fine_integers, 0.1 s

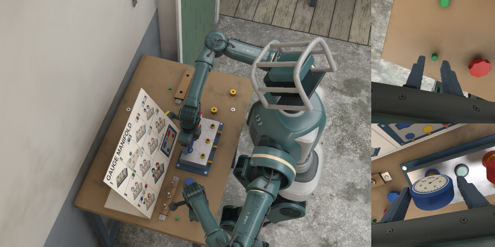R 375 61 103, 0 0 -100, -7 -100 0, 80. L 256 320 38, -11 -3 -99, 26 -97 0, 28. Base. Camera 80 984 1784, 17 -51 -85, -95 -30 -1
37547,6082,10270,-31383,1084,9,8006,25607,31998,3803,30952,4039,-1825,2846,0,0,0

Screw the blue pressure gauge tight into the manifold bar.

37551,6126,10264,-31378,1038,13,8006,25602,32014,3798,30949,4039,-1822,2846,-9,13,3
